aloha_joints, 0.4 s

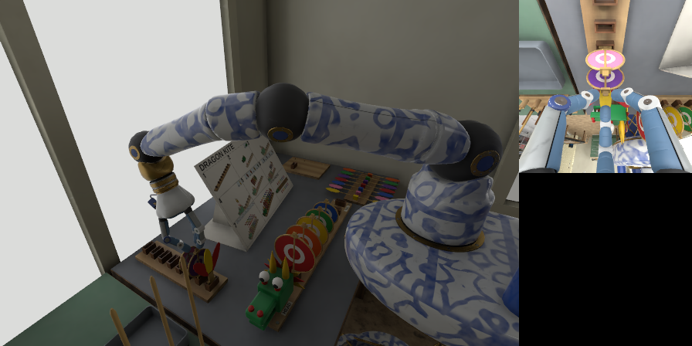R joints -38 70 -37 52 40 89 127, 541 249 139, -37 -1 -93, -46 -87 19, 21, tips 0 -19 147, 16 9 147, -16 9 147. Torso joints 574. Base. Camera 114 580 592, 50 -73 -46, -84 -54 -4
[-0.672, 1.229, -0.646, 0.900, 0.703, 1.557, 2.220, 0.15, 0.000, -0.019, 0.147, 0.016, 0.009, 0.147, -0.016, 0.009, 0.147, 0.574, 0.000, 0.000, 0.000]

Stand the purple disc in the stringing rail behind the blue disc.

[-0.651, 1.287, -0.625, 0.863, 0.715, 1.530, 2.221, 0.15, 0.000, -0.018, 0.146, 0.016, 0.009, 0.147, -0.016, 0.009, 0.147, 0.574, 0.000, 0.000, 0.000]
